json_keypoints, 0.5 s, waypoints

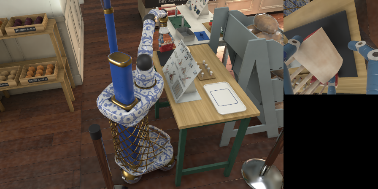R 595 202 113, -11 -16 -98, 99 -6 -10, 106, tips 0 -69 147, 41 24 148, -56 36 147. Base. Camera -966 -855 1182, 56 49 -66, 63 -78 -5
{"arm": {"points": [607.6, 221.0, 231.0, 532.1, 205.5, 119.5, 657.5, 197.8, 107.1], "thumb": [0.0, -69.2, 147.3], "index": [41.4, 24.3, 148.0], "middle": [-55.6, 35.8, 147.2]}, "base": [0.0, 0.0, 0.000]}

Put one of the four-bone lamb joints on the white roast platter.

{"arm": {"points": [610.1, 218.3, 276.4, 541.9, 202.1, 164.2, 652.4, 195.3, 153.2], "thumb": [1.0, -59.3, 148.2], "index": [41.0, 24.2, 148.0], "middle": [-46.9, 19.5, 147.2]}, "base": [0.0, -0.2, 0.000]}
